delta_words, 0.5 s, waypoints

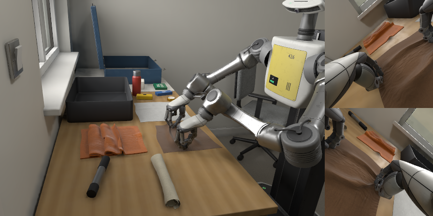R 86 536 1165, 0 100 -1, -97 0 -26, 0, tips 19 50 129, 26 63 134, 6 60 133, -11 44 63. L 121 537 964, 0 100 1, 99 0 17, 0, tips 18 -48 130, 25 -63 134, 6 -59 132, -11 -43 68. Base. Camera 551, 2 36 93, 100 -5 0

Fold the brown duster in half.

R right 4 down 4 away 1 tipaway 0t503528485i496479492m499484492r500502498 L right 3 down 2 tipaway 0t500503504i500506502m500503503r500500503 B500500500
